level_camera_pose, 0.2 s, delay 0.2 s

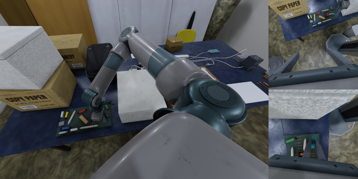R -193 642 254, 0 100 0, 0 0 -100, 15. L -518 336 -139, 1 95 30, 100 0 -1, 128. Base. Head -45 52. Camera 1449, 0 78 62, 100 0 0
R452660313500600500500500400015 L370584215501595530600500499128 B500500500 E500500

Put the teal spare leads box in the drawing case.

R454630323500600500501500400012 E501499
